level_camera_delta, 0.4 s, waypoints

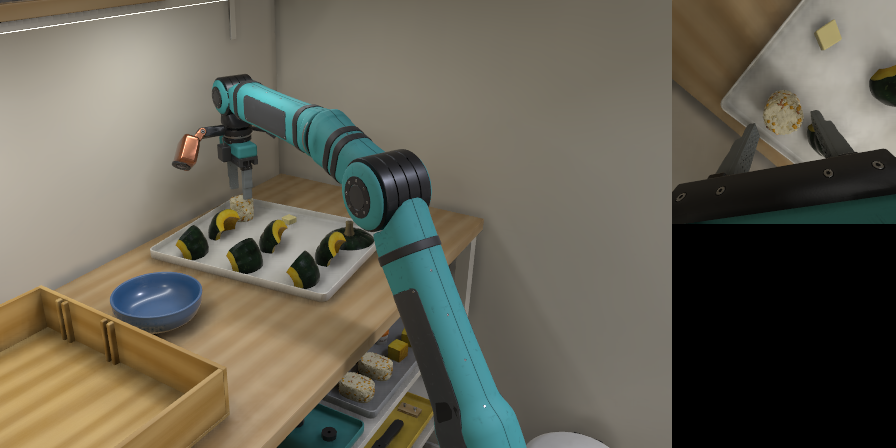R -219 588 1479, 1 100 0, 52 0 -85, 66. Base. Camera 668, 0 42 91, 100 -1 0

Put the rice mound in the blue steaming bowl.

R501536501500500501500 B500500500
